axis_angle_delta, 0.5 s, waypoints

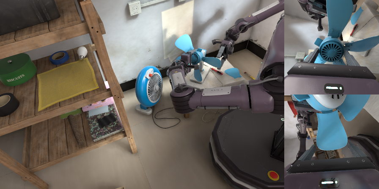R 345 -227 537, 4 94 -33, -6 -33 -94, 110. L 497 -203 539, -10 -96 -27, -11 28 -95, 85. Base. Camera 166 764 1285, 44 -54 -71, -84 -52 -13

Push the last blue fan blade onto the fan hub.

right position: 0.0 -0.4 0.0; rotation: -0.25 -0.85 0.46 1.0
left position: 0.0 0.0 0.0; rotation: 0.26 -0.42 0.87 0.3; gripper: 7.6
base: 0.0 0.0 0.0
